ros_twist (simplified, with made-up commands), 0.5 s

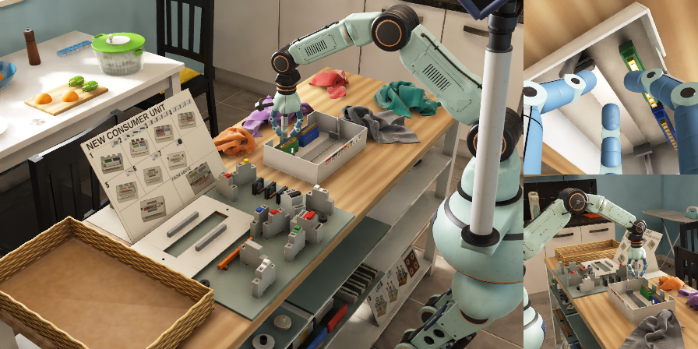R 593 57 117, 0 -1 -100, 48 -88 1, 29, tips 0 -23 147, 19 11 146, -19 11 146. Base. Camera -359 1491 1074, 50 -68 -54, -81 -59 0

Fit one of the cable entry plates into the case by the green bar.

twist: {linear: {x: -0.040, y: 0.254, z: -0.005}, angular: {x: -0.01, y: 0.00, z: 0.04}}
gripper: {position: 0.030}
thumb: {thumb_x: 0.000, thumb_y: 0.000, thumb_z: 0.000}
index: {index_x: 0.000, index_y: 0.000, index_z: 0.000}
middle: {middle_x: 0.000, middle_y: 0.000, middle_z: 0.000}
cmd_vel: {linear: {x: 0.000, y: 0.000}, angular: {z: 0.000}}
